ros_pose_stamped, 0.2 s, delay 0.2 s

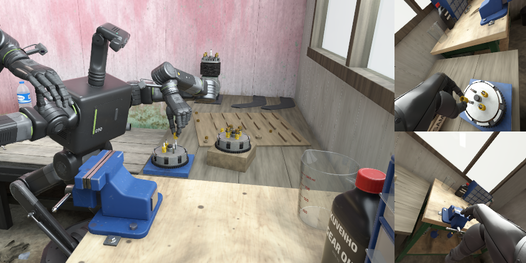R 329 -378 303, 35 0 -94, 94 1 34, 96, tips 15 -12 123, 21 106 124, 4 106 125, -13 107 122, -28 104 102. L 447 22 130, 0 0 -100, -92 39 0, 3, tips 15 -34 124, 16 -59 125, 7 -45 62, -10 -42 56, -22 -42 51. Base. Camera 1056 -906 541, -46 82 -34, 87 50 2
right_pose: {position: {x: 0.3294, y: -0.3776, z: 0.3028}, orientation: {x: 0.694, y: 0.698, z: 0.124, w: 0.124}}
right_gripper: {position: 0.0960}
right_thumb: {thumb_x: 0.0149, thumb_y: -0.0120, thumb_z: 0.1231}
right_index: {index_x: 0.0211, index_y: 0.1056, index_z: 0.1242}
right_middle: {middle_x: 0.0039, middle_y: 0.1063, middle_z: 0.1253}
right_ring: {ring_x: -0.0125, ring_y: 0.1067, ring_z: 0.1216}
right_little: {little_x: -0.0282, little_y: 0.1044, little_z: 0.1022}
left_pose: {position: {x: 0.4466, y: 0.0216, z: 0.1300}, orientation: {x: 0.552, y: -0.834, z: 0.000, w: 0.000}}
left_gripper: {position: 0.0033}
left_thumb: {thumb_x: 0.0151, thumb_y: -0.0336, thumb_z: 0.1241}
left_index: {index_x: 0.0157, index_y: -0.0591, index_z: 0.1253}
left_middle: {middle_x: 0.0069, middle_y: -0.0448, middle_z: 0.0625}
left_ring: {ring_x: -0.0099, ring_y: -0.0423, ring_z: 0.0561}
left_little: {little_x: -0.0217, little_y: -0.0419, little_z: 0.0509}
base: {forward: 0.0000, left: 0.0000, turn_left: 0.000}

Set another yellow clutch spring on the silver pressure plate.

left_pose: {position: {x: 0.4471, y: 0.0210, z: 0.1242}, orientation: {x: 0.552, y: -0.834, z: 0.000, w: 0.000}}
left_gripper: {position: 0.0000}
left_thumb: {thumb_x: 0.0161, thumb_y: -0.0449, thumb_z: 0.1204}
left_index: {index_x: 0.0176, index_y: -0.0479, index_z: 0.1214}
left_middle: {middle_x: 0.0069, middle_y: -0.0448, middle_z: 0.0623}
left_ring: {ring_x: -0.0100, ring_y: -0.0426, ring_z: 0.0558}
left_little: {little_x: -0.0211, little_y: -0.0410, little_z: 0.0516}
